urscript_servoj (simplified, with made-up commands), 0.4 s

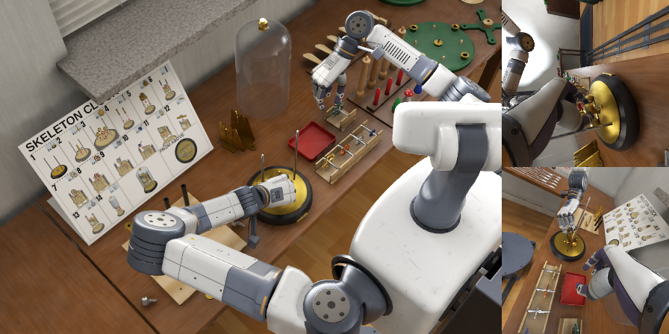R joints 40 51 -24 85 95 -97 -52, 510 -325 205, -17 5 -98, 26 97 0, 18, tips 15 24 124, 15 70 125, 7 43 74, -10 40 66, -21 39 59. L joints 87 20 -128 100 43 3 -21, 466 -78 78, 52 -42 -74, 61 79 -3, 11, tips 15 -29 124, 16 -64 125, 7 -45 63, -10 -42 56, -22 -42 51. Torso joints 718. Base. Camera -84 528 1322, 43 -40 -81, -70 -71 -2
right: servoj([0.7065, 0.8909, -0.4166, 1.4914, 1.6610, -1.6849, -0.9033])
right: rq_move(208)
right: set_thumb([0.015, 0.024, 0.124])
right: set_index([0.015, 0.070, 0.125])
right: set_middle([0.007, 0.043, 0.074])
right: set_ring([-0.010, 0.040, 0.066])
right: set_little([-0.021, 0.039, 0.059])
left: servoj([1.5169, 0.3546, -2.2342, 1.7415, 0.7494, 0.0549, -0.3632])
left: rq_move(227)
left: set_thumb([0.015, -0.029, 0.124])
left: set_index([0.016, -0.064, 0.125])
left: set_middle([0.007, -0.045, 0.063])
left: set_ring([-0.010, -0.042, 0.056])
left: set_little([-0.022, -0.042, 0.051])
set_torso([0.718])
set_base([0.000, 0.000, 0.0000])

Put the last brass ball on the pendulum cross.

right: servoj([0.7055, 0.8913, -0.4159, 1.4923, 1.6616, -1.6843, -0.9029])
right: rq_move(207)
right: set_index([0.015, 0.069, 0.125])
left: servoj([1.5031, 0.3546, -2.2314, 1.7314, 0.7434, 0.0573, -0.3683])
left: rq_move(255)
left: set_thumb([0.016, -0.037, 0.122])
left: set_index([0.017, -0.055, 0.123])
left: set_little([-0.021, -0.041, 0.051])
